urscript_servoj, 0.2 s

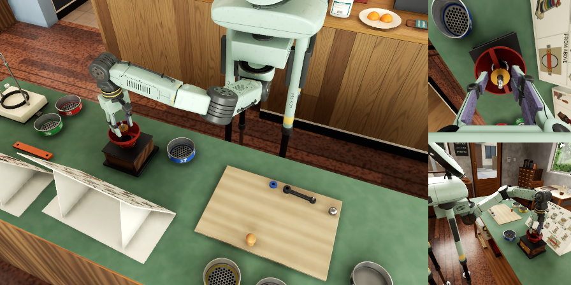R joints 0 115 80 86 -115 -100 24, 575 -387 972, 0 0 -100, 91 -42 0, 46. Torso joints 562. Base. Camera 1274 217 1812, -63 -24 -74, -33 94 -2
servoj([0.0018, 2.0116, 1.4020, 1.5088, -2.0067, -1.7528, 0.4129])
rq_move(158)
set_torso([0.562])
set_base([0.000, 0.000, 0.0000])

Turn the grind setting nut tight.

servoj([0.0033, 2.0112, 1.4010, 1.5058, -2.0073, -1.7548, -0.0737])
